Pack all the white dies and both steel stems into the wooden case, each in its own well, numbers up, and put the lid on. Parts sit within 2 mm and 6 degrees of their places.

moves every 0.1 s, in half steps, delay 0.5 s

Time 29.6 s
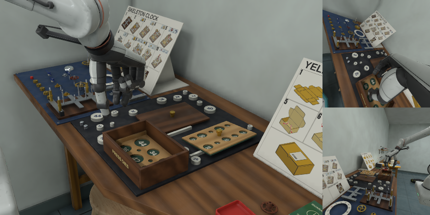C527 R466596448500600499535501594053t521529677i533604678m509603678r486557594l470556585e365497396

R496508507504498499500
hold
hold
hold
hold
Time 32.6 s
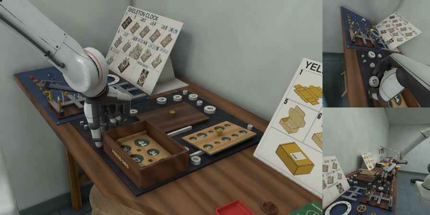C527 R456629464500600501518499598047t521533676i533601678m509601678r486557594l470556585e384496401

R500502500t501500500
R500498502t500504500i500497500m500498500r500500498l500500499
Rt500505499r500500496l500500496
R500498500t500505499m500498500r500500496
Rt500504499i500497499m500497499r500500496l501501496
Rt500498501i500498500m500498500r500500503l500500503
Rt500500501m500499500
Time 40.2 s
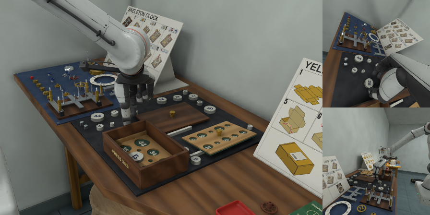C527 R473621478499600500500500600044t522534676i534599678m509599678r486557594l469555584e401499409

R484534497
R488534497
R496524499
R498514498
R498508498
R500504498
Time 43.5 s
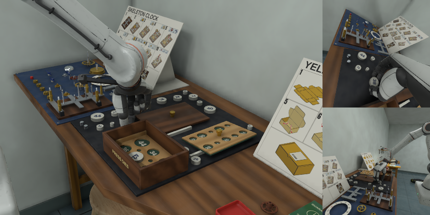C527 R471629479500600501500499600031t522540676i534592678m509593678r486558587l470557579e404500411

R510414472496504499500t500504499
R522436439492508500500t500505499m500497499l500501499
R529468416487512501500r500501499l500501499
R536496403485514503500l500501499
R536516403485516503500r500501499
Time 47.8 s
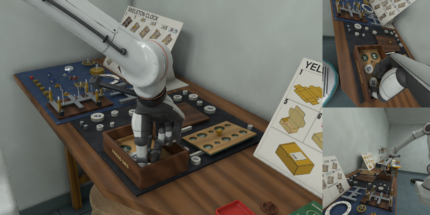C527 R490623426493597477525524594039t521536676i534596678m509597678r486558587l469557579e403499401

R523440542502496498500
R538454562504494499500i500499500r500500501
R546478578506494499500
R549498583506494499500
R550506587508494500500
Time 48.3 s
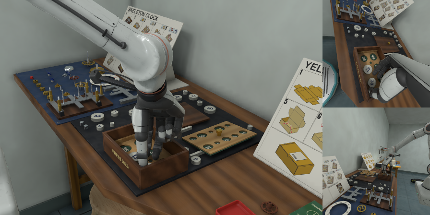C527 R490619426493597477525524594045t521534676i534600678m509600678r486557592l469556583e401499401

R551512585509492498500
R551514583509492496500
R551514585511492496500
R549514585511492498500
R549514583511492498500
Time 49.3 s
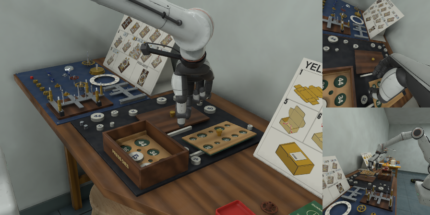C527 R515613468497599487513514598045t521534676i534599678m509600678r486557594l470555585e425510414

R550514579509494498500
R546514578509494498500
R541512566507496497500
R533512552507498497500
R524510538507498497500
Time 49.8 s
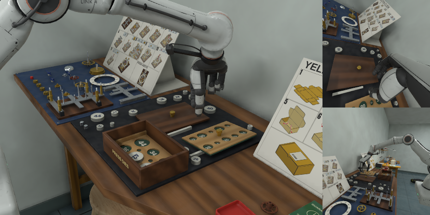C527 R529616491499600493506507600045t521534676i534599678m509600678r486557594l470555585e440525424

R516510522
R506506510
hold
hold
R500498498
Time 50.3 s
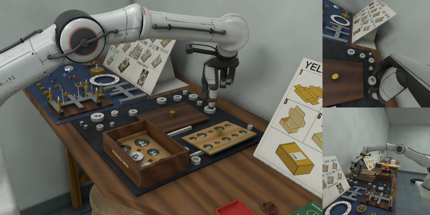C527 R541620511499600499501501600045t521534676i534599678m509600678r486557594l470555585e453549434

hold
hold
hold
hold
hold
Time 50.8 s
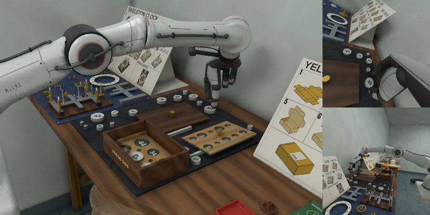C527 R543621514500600500500500600045t521534676i534599678m509600678r486557594l470555585e455555436

hold
R497496497
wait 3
R488516499
R480530498
R484530498
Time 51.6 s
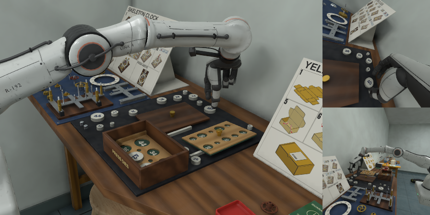C527 R543621514500600500500500600045t521534676i534599678m509600678r486557594l470555585e455555436

R494518499
R498510500
R500506498
R500504498
R498502498
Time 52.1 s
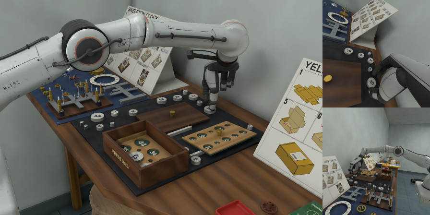C527 R541625514499600500500500600045t521534676i534599678m509600678r486557594l470555585e454552435

hold
hold
hold
R498502498
hold
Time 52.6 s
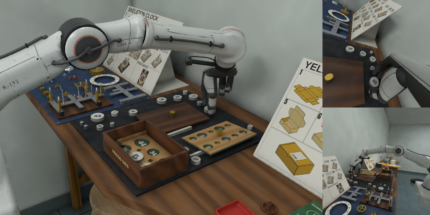C527 R540628514500600500500500600045t521534676i534599678m509600678r486557594l470555585e454552436

R498502498500498500500
Ri499501500
hold
Rt500499501m501500500
Rt500501501i500497500m501497500
R498500500t500501500i500499500m500499500
R500498500t500505499i500497499m499497499r500500497l500500498
R500496500t500506499i500497500m499497499r500500496l501500496
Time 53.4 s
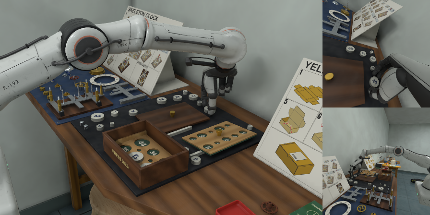C527 R540629514500600501500499600045t522534676i534600678m509600678r486557594l470555585e454552435

R498496500m500497499r500500496
Rr500500496l501501496
Rt500502500i500498500m500498500r500500496l500501496
Rt500501500i500499500r499501497
Rt500502500r499502498l500501499
Ri500499500m500498500
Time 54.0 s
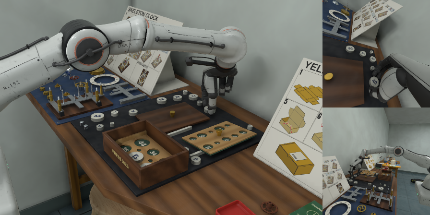C527 R541629514500600500500500600037t522538676i533597678m508596677r486557591l470556583e454553436

hold
Rt500503500i500498500
Rt500503499m500497499
R497488495500498502500t500504499
R496472491500496502500i500498499
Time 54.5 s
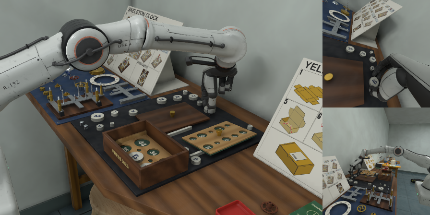C527 R540628515500600500500500600035t522539676i533595678m509595678r486558586l470557577e454552436

R487456475498490502500
R470450448494480501500
R459454427489474502500
R455460414489472504500
R452468410487470503500t500505499i500498500m500497500
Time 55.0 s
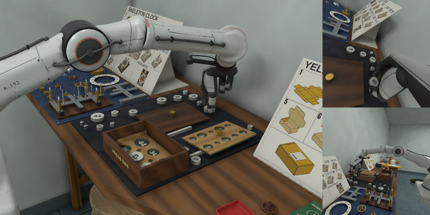C527 R540627514499600500498500600034t522539676i533594678m509594678r486559586l470557578e454553436

R451472407485468503500r500500499l500500499
R449474407485468503500r500501498
R449478409485468503500m500497499
R448478411485468503500
R449478409483466502500
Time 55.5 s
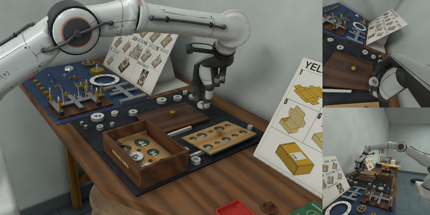C527 R532616497500600494478506597034t522539676i533594678m509594678r486559586l470557578e450541430

R449478409484466500500
R449480409484468498500
R447480406486468499500
R447484406486470499500
R447500406486470499500
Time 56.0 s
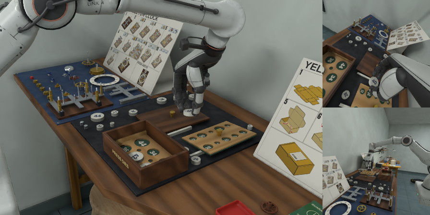C527 R518610472505598483450517585033t522539676i534594678m509594678r486559584l469557577e442526423

R452524413486472497500
R462544432488478497500
R476554462492482498500
R487552485494488499500
R495536497496494499500
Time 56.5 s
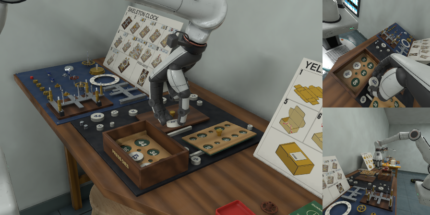C527 R505605447516595474428529563033t522539676i534594678m509594678r486559584l469557577e428512416

R498518498
R498506498
hold
hold
hold
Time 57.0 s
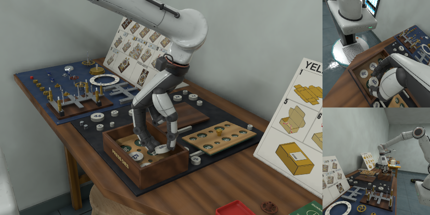C527 R498617435524593471420535548033t522539676i534594678m509594678r486559584l469557577e422508413

hold
R503504497
R509512496
R507512495
R500508498
hold
R498500500
hold
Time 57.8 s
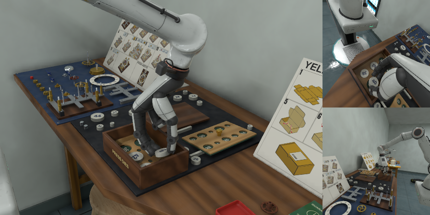C527 R499619435524593471419535547033t522539676i534594678m509594678r486559584l469557577e423509413

R498500498
hold
hold
Rt501504500i500499500l501500499
Rt500501500m500499500l501500500
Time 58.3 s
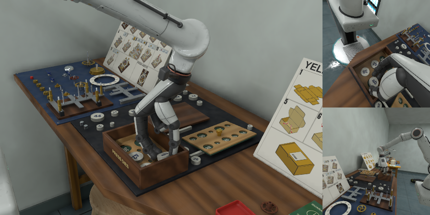C527 R500622435524593471419535547033t522539676i534594678m509594678r486559584l469557577e424509413

Rt500499500i500501500m500501500l500500501
Rm500502500l500500501
Rt500498500i500503500m500502500
Rt500497500i500504500m500504500r500499502l500499502
Rm500503500r500499503l501498504
Rl501498504
Rt500499500r500500503l501499504
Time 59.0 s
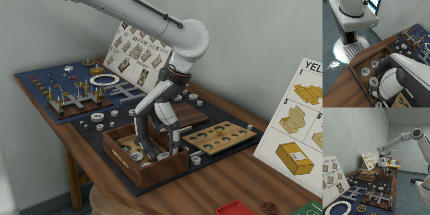C527 R500622434524593471419535547035t522538677i534594678m509594678r486559584l469557577e424510413

Rr500500503
R498494500m500499500r500500503l501500502
R500478500502504502500i500499500r500500503l501500502
R499458506502510502500
R500442527503518503500r500499502
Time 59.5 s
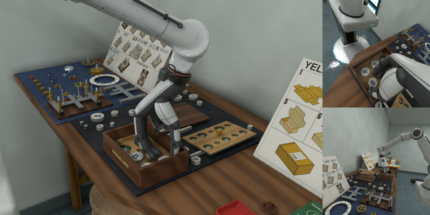C527 R500622434524593471419535547042t522535677i534598678m509598678r486558587l469555580e424510413

R501438551507526504500r500499502
R502454572507534504500
R502476582507536506500
R502494584509534504500
R502502584510534502500
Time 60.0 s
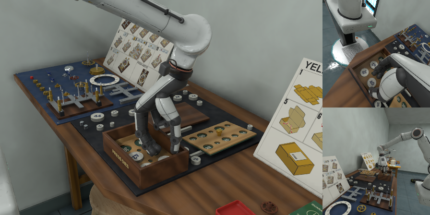C527 R500617435522593471421534551041t522535677i534598678m509598678r486558591l470555584e424509413

R499506578510534500500
R499508578512534501500
R500508576512534501500
R501508578513534499500
R500508576513534497500
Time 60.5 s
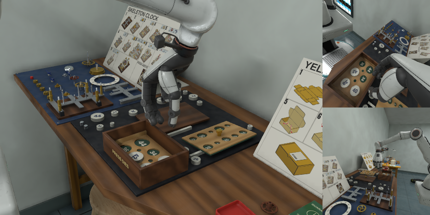C527 R500608454509596472438527574041t522535677i534597678m509598678r486557593l470555584e426511416

R498508575513536497500
R498508573511536496500
R500510576511534496500
R500510576511534494500
R497508577511534494500
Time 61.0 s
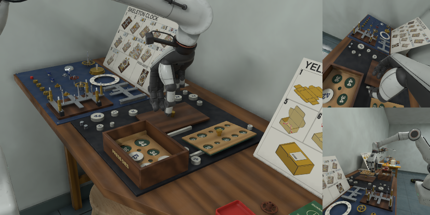C527 R500610476499598478465520591041t522535677i534597678m509598678r486557593l470555584e427513421

R496508581511536494500
R498510584512536492500
R497512585510534492500
R496516585510534492500
R495520577510530492500
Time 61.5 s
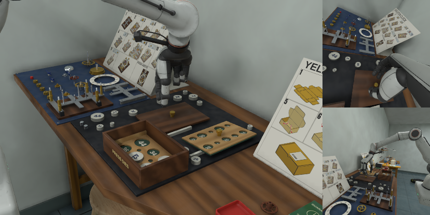C527 R500613497495599487497513599041t522535677i534597678m509598678r486557593l470555584e425513425

R497520561508524493500
R498520536505516495500
R498518518503508495500
R499510504503504497500
R498502498
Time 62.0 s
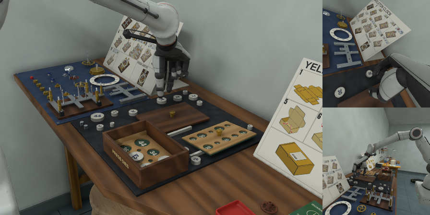C527 R500616521496600496530505595041t522535677i534597678m509598678r486557593l470555584e421513431

hold
hold
hold
hold
R494516501
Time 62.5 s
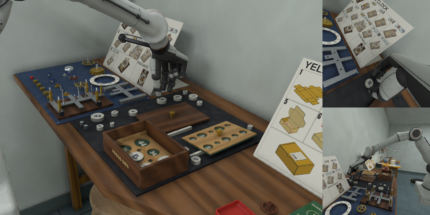C527 R500621531499600500542501591041t522535677i534597678m509598678r486557593l470555584e421515436

R487534503
R489536504
R496522501
R500510498
R499506496
R498504498
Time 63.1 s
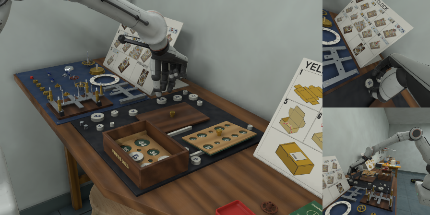C527 R499622531499600500543500590041t522535677i534597678m509598678r486557593l470555584e421515436

R498502498
R498502498t500501500
hold
Rt499501500
Ri500501500
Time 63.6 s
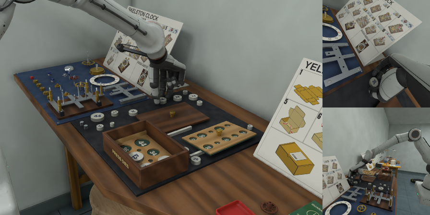C527 R498629532499600500543500591041t522535677i534597678m509598678r486557593l470555584e422516437

Rt499503500i500497500m500497500
R498500498t500503499i500498499m500498499
R498498498t500506499i500497499m500497499r500500497l500501497
R498496500t500506499i500498500m500498499r500500496l501500496
Rr500500496l501501496
Rr500500496l501501496
Rt500502500i500498500m500498500r500501496
Rl500501497
Rt500502500m500498500r499501497
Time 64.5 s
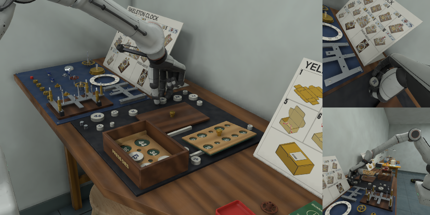C527 R498629531499600500543500590036t522537676i534595677m509595677r486557593l470555584e422517438

Rr499501498
Ri500499500m500498500r499501500
Rl500500501
Rt500502500
R501496496i500499500m500498500
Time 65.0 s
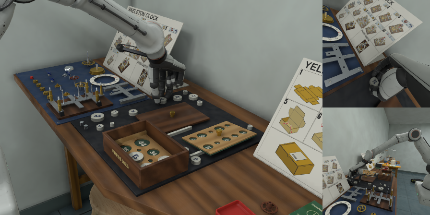C527 R498629532499600500543500590031t522541676i534593678m509594677r486558586l470557578e421516438

R499480494498504500500i500498500
R497460487498510502500t500503499m500497499
R489444465498518502500
R483440437495528503500t500504499m500497499
R478450415493534505500
R476468407493536505500t500505499i499498499m500497499
R476482407493536505500r500500499l501500499
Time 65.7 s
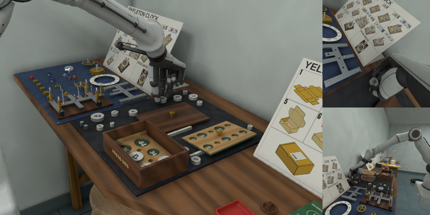C527 R498626531499600500545501589029t522541677i534591678m509593678r485559585l469557578e421516437

R478486407490536506500
R477488409490534506500
R477490409492536507500
R475490408492536507500
R477490409492536508500
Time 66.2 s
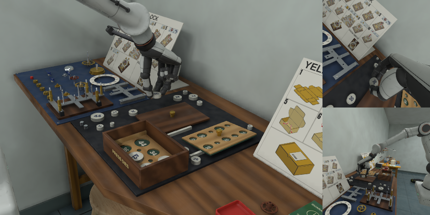C527 R492614512495600497568505573029t522541676i534590678m509592678r485559585l469557578e408505425

R479490409492536508500
R478492407494536507500
R476492407494536507500
R475496402494536509500
R475504400496534509500
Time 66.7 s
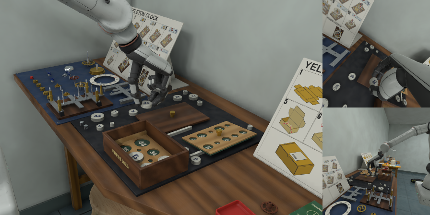C527 R486612487488599496588513545029t522541676i533590678m509592678r486559585l469557577e396499413

R475518402496534509500
R480534422496530507500
R489546448497522505500
R495542476495512503500
R495530493495506503500
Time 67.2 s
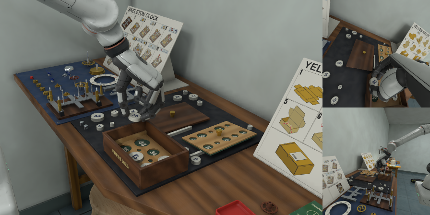C527 R479610462480598499597520512029t522541676i533590678m509592678r486559585l469557577e384496403

R498512500498502502500
hold
R500498498
Rt499505499i500499500m500496499r500501499l501500499
hold
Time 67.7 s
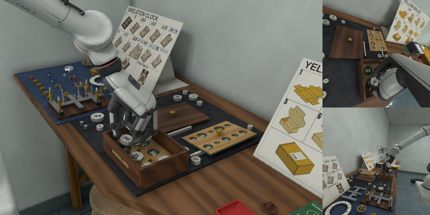C527 R475619448475597503597525492029t522541676i533590678m509592678r486559585l469557577e381496400

hold
hold
hold
R500500500
hold
hold
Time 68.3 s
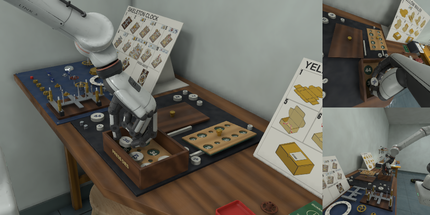C527 R475620448475597502596526491028t521541676i533591678m509592678r486559584l470558576e382496401

hold
R497506503500500498500
R494514507
R495516505
R500510502
R500504500
R500502498
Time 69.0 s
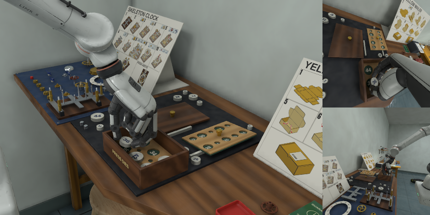C527 R475620448475597502596525491028t521541676i533591678m509592678r486559584l470558576e382496401

hold
hold
hold
Rt500503500m500498499
Rt500501500i500499500m500499500
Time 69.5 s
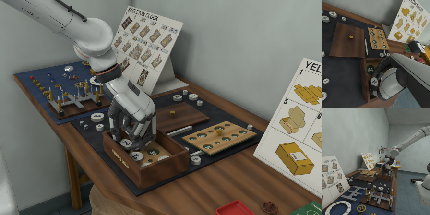C527 R474623450475597502596525491028t521541676i533591678m509592678r486559584l470558576e384496402

R498500500t500499500i500501500m500501500
Rt500498500i500502500m500502500
Rt500498500i500503500m500503500
Rt500498500i500504500m500503500r500499503l500499502
Rt500498500
Ri500503500l500499502
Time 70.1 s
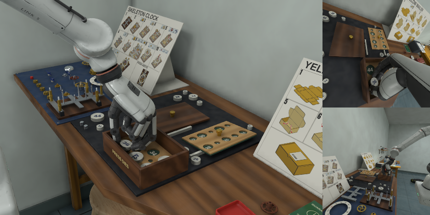C527 R474624449475597502596525491029t521541677i534590678m509592678r486559584l470558576e384496402

Rr500500502l501500502
Ri500502500
hold
R500498498i500502501
R500488498
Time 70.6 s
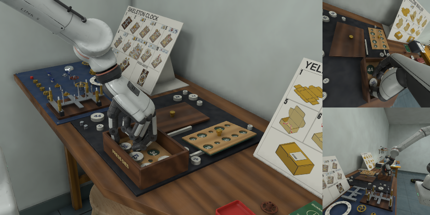C527 R474624449475597502597525491036t521538677i533595678m509596678r486558587l469556578e384496402

R500470500
R494448507500500498500t500494500i500505500m500506500r500499502l500499502
R485428519500502498500r500500503l500500502
R472436541501504496500r500500503l500500502
R457464566500506492500r500500503l501500503
R443496582498508489500
R440514587498508489500r500499502
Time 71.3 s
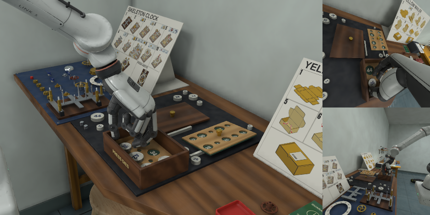C527 R474619450476597502597524491038t521537677i533597679m509596678r486558588l470557580e382496401

R442526587498508489500l500500501
R445530584498510489500
R443532584499510487500
R443530582498508489500
R449530575500506492500
